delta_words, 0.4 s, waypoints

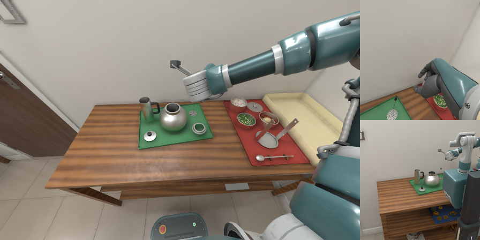R 108 286 484, 2 78 63, 64 -49 59, 13, tips 15 27 124, 15 66 125, 6 44 74, -10 40 66, -22 39 60. Camera 1363, 0 75 66, 100 0 0

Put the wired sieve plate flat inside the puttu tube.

R left 7 down 52 away 34 tipnear 13 ccw 21 tipright 8 open 1t500500500i500501500m500500500r500500500l500500500
